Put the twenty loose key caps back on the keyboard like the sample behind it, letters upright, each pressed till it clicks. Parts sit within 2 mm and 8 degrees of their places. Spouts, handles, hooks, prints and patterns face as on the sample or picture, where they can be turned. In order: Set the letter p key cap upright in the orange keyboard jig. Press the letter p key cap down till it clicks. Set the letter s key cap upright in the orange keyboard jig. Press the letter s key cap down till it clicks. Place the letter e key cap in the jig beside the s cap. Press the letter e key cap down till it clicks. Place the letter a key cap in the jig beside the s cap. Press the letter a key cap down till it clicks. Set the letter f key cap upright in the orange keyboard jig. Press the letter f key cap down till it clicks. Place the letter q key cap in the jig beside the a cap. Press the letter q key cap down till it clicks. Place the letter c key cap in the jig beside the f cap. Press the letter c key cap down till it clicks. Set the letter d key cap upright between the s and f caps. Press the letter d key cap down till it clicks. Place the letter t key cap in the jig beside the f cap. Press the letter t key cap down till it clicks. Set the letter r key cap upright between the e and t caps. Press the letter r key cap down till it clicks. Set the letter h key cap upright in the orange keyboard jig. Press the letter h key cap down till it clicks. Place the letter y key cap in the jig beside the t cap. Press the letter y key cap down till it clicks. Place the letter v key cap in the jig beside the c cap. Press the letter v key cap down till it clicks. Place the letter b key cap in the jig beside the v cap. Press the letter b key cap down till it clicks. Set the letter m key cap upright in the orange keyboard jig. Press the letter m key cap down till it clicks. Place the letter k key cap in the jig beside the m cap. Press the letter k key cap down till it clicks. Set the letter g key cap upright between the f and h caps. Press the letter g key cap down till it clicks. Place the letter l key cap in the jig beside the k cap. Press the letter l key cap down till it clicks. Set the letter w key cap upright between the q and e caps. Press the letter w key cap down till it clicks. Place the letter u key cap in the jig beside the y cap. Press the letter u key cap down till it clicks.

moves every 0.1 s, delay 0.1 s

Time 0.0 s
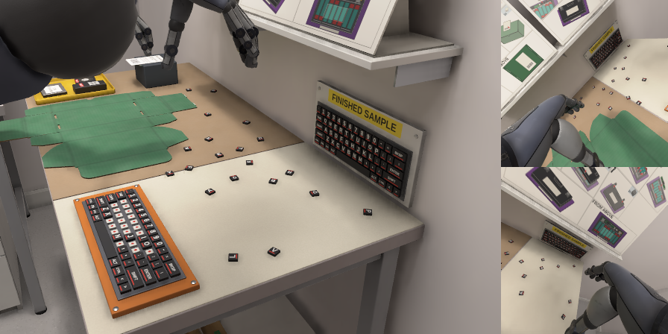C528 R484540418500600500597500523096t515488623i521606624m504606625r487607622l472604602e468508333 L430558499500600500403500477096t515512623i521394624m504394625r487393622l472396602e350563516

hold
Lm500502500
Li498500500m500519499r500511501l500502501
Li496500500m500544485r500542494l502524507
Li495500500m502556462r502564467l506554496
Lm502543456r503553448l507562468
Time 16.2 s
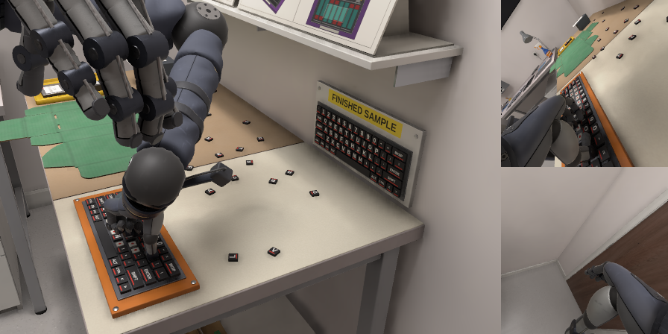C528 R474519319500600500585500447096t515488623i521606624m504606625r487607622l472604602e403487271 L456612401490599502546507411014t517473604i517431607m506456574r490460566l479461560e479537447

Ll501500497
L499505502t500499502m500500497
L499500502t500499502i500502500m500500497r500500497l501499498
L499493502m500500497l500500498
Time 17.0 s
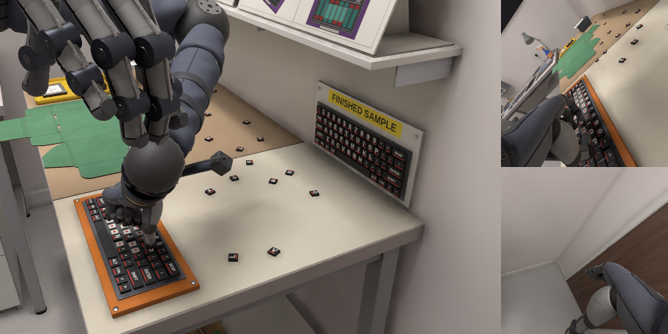C528 R475519319500600500585500447096t515488623i521606624m504606625r487607622l472604602e403487271 L456605402490599501546505411013t517473606i517433607m506456572r490460564l479461558e479534450

L500441501e500471510
L500461500e501481503
L500484500e501490500
Le500499499
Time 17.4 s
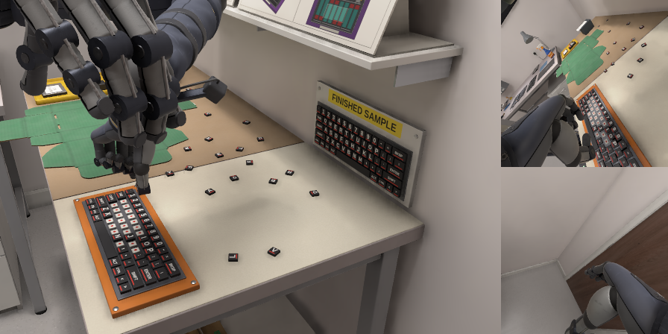C528 R475519319500600500585500447096t515488623i521606624m504606625r487607622l472604602e403487271 L456583402493600496547499412015t517474606i517432608m506456574r490460566l479461560e479523455

L500500500
hold
hold
B494500496
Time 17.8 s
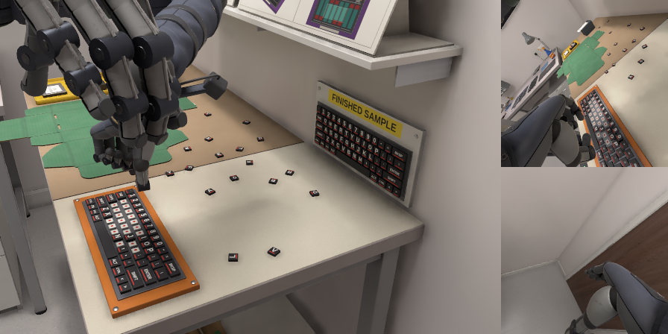C528 R475519319500600500585500447096t515488623i521606624m504606625r487607622l472604602e403487271 L456583402493600496547500412015t517474606i517432608m506456574r490460566l479461560e479523455

B483500487
B469501476
R494497502 L495498501 B456501467
B446502461
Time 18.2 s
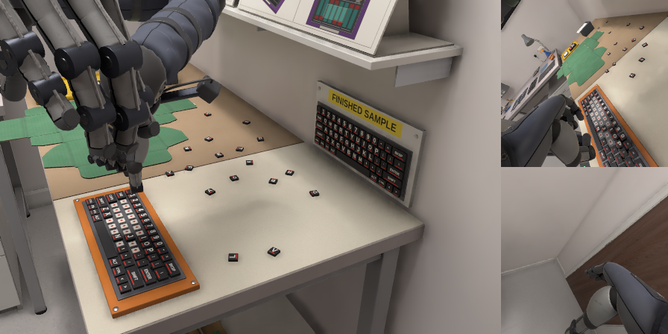C528 R469520318499600500583501444096t515488623i521606624m504606625r487607622l472604602e394487273 L453583401492600497544501410015t517474606i517432608m506456574r490460566l479461560e476523454

B440502456
R498499501 B438503454
B440502457
B446502461
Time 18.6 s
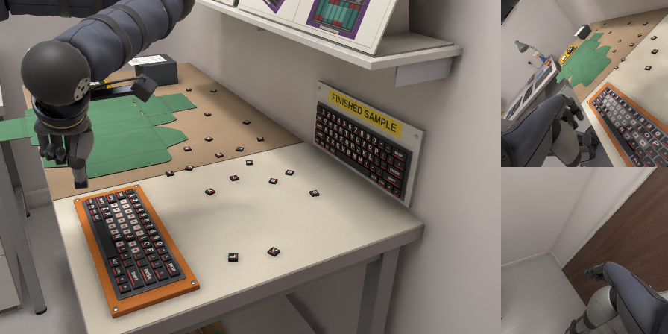C528 R438519320500600500575500434096t515488623i521606624m504606625r487607622l472604602e360487283 L433582404492600497532500405015t517474606i517432608m506456574r490460566l479461560e464523453

B456501468
B468501476
R504502498 B481501487
L504502498 B493500498
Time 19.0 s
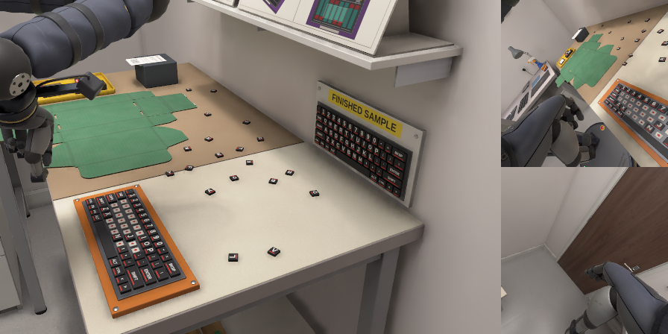C528 R415518324501600500569499427096t515488623i521606624m504606625r487607622l472604602e334487295 L418582409492600498522500403015t517474606i517432608m506456574r490460566l479461560e455523454

B500500513
B502500529
R502500502 L500500501 B501500544
L499499503 B500500556
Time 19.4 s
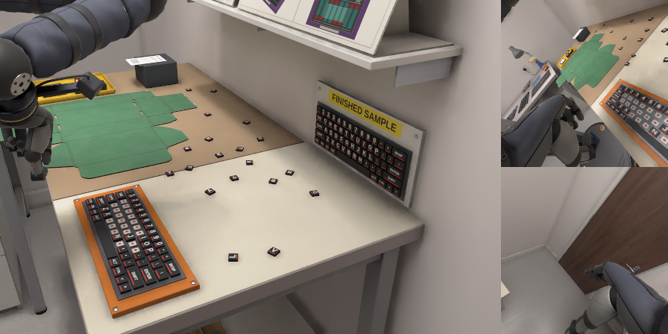C528 R418519327500600500571500429096t515488623i521606624m504606625r487607622l472604602e337487297 L419583411492600498525500403015t517474606i517432608m506456574r490460566l479461560e452523459

B499500565
L500500502 B500500571
B500500574
B500500572
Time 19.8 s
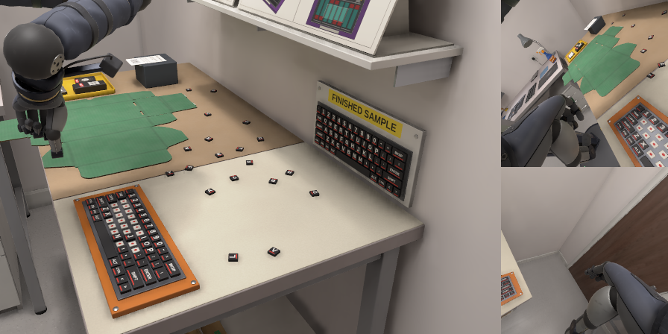C528 R432519348500600500582500443096t515488623i521606624m504606625r487607622l472604602e358487302 L417583431492600496543500410015t517474606i517432608m506456574r490460566l479461560e442523483

R500500500 B500500567
B500500559
B500500548
B500500534
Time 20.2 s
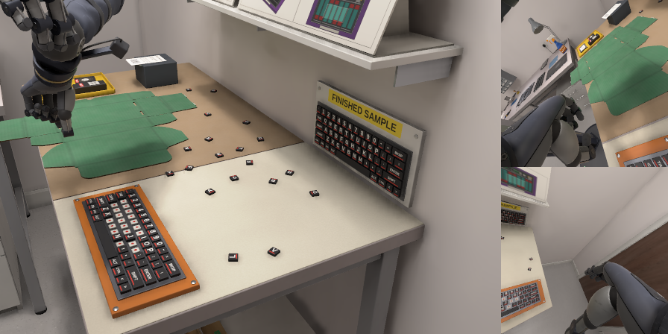C528 R443519371500600500592500461096t515488623i521606624m504606625r487607622l472604602e379487312 L412583450493600495560500420015t517474606i517432608m506456574r490460566l479461560e425523505

R499500497 B500500518
L500500498
R499500497 L500500497
hold
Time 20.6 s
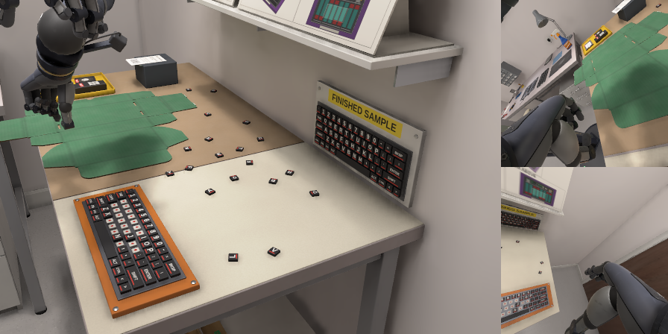C528 R445519379500600500595500467096t515488623i521606624m504606625r487607622l472604602e386487316 L409583456494600494565500424015t517474606i517432608m506456574r490460566l479461560e419523512

hold
hold
hold
R500505500e500505500 L500505500e500505500
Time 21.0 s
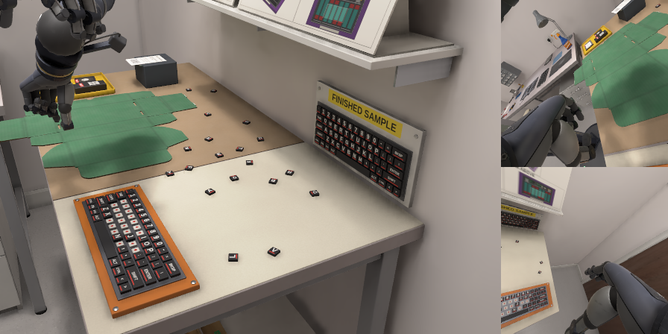C528 R445519379500600500594500467096t515488623i521606624m504606625r487607622l472604602e386487316 L409583455494600495565500424015t517474606i517432608m506456574r490460566l479461560e419523512

R500513499e500513500 L500513499e500513500
R500521499e500520500 L500521500e500520500
R500525500e500524499 L500525500e500523500
R500527500e501524499 L500526500e500524500
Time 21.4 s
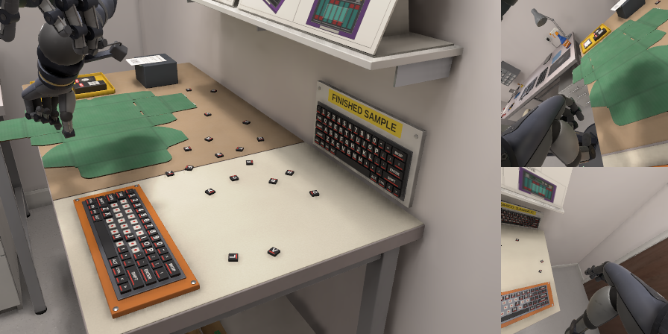C528 R445524378500600500594500467096t515488623i521606624m504606625r487607622l472604602e386492315 L409588455494600495565500424015t517474606i517432608m506456574r490460566l479461560e419528512

R500522500e500521500 L500522500e500521500
R500520500e500520500 L500520500e500520500
R499518500e500519501 L499518500e500520500
R499512500e499516501 L499512500e500517501
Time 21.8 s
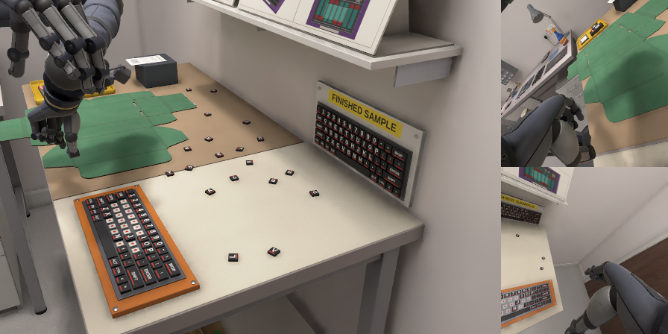C528 R445533379500600500594500467096t515488623i521606624m504606625r487607622l472604602e386501315 L409597455493600495565500424015t517474606i517432608m506456574r490460566l479461560e419537511

L500504500
hold
hold
hold
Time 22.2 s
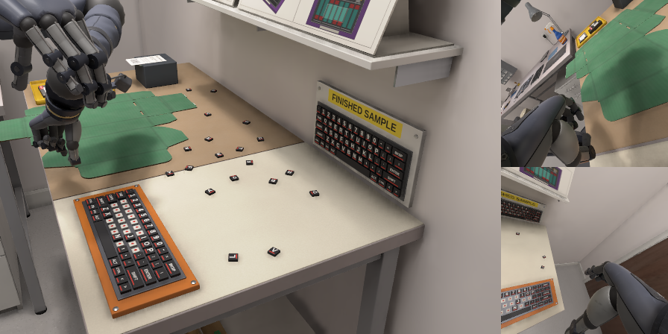C528 R445537379500600500594500467096t515488623i521606624m504606625r487607622l472604602e385505316 L409601455494600495565500424015t517474606i517432608m506456574r490460566l479461560e419541512

hold
L507502506500493500500
L515502514500483500500
L526504524500471500500
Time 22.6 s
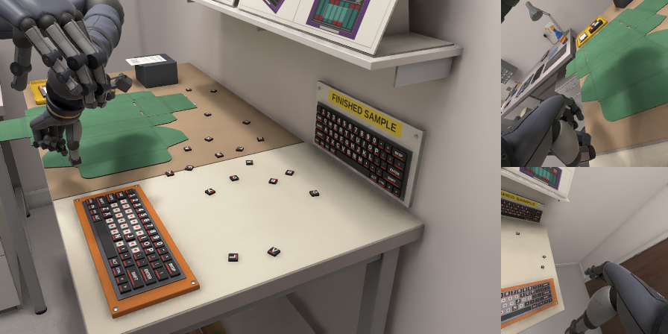C528 R445537378500600500594500467096t515488623i521606624m504606625r487607622l472604602e386505316 L410601456494600494568500426015t517474606i517432608m506456574r490460566l479461560e419541513

L535505532500461500500
L541506537500455500500
L543506539500454500500
L543506539500453500500
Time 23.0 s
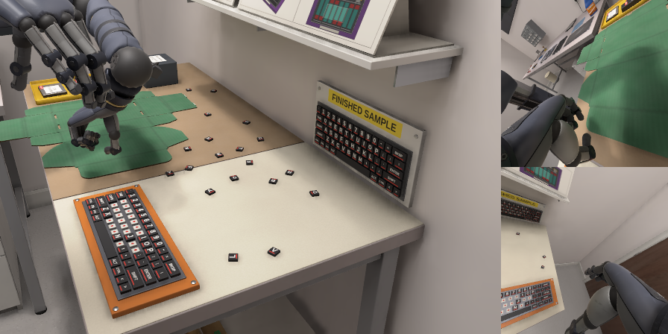C528 R445537379500600500594500467096t515488623i521606624m504606625r487607622l472604602e386505315 L424603468497600492596501471015t517474606i517432608m506456574r490460566l479461560e407539524

L543506538500453499500
R500500500 L544506539500453499500
L543506539500453499500e491495507
L543506539500452499500
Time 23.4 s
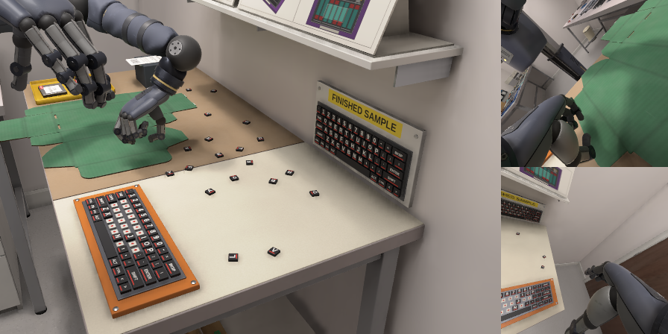C528 R445537379500600500594500467096t515488623i521606624m504606625r487607622l472604602e386505315 L443606485502600492592501539015t517474606i517432608m506456574r490460566l479461560e400538530

L544506539500452499500
L544505539500453499500
L544502538501453499500
L544501538501453499500
